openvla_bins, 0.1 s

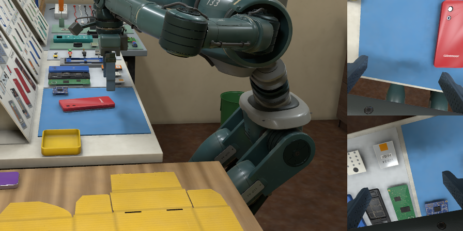R -208 -185 1597, -5 94 34, 19 35 -92, 110. L -163 -92 1338, -4 94 35, -18 -35 92, 110. Base. Camera 487, 5 -94 -34

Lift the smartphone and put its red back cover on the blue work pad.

128 130 129 128 128 128 255 128 130 129 128 128 128 255 128 128 128
